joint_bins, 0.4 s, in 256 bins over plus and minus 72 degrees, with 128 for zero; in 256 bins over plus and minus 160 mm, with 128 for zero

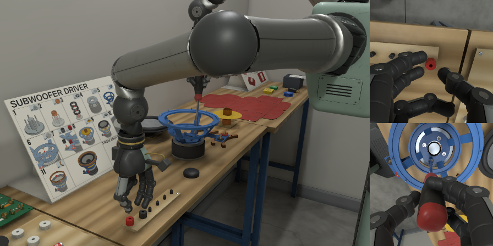R joints 141 -1 -136 101 -40 43 -157, 503 -22 1118, 0 -6 -100, 97 -24 1, 26, tips 0 -22 145, 23 2 141, 0 22 145, -23 4 144. L joints 109 75 -126 106 -73 0 29, 432 465 922, -1 0 -100, 1 100 0, 18, tips 0 18 145, 23 -15 147, 0 -17 146, -23 20 108. Torso joints 785. Base. Camera -15 1076 1380, 43 -84 -32, -88 -47 3

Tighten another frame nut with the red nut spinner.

123 130 132 125 120 127 154 23 128 128 128 128 128 128 128 128 128 128 128 128 128 128 128 128 128 128 128 36 128 128 128 128 128 128 128 128 128 128 128 128 128 128 128 128
